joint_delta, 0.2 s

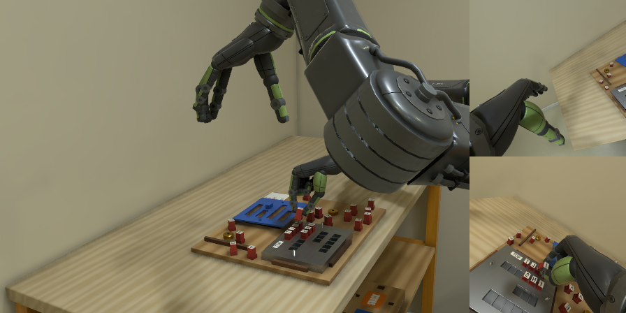R joints 85 41 -100 129 27 -76 104, 459 -69 89, 22 21 -95, 98 -2 22, 2, tips 15 34 124, 16 57 126, 6 45 63, -10 42 56, -22 41 51. L joints 116 57 -73 109 -93 100 -130, 443 254 369, 0 0 -100, -100 0 0, 96, tips 15 12 123, 21 -106 124, 4 -106 125, -13 -107 122, -28 -104 102. Torso joints 420. Base. Camera 147 936 515, 40 -87 -27, -91 -41 -5

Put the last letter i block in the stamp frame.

R462405503505447370598498t501512496i502488496m500499500r500500500l501499500 L501500500501500500501500 B500500500
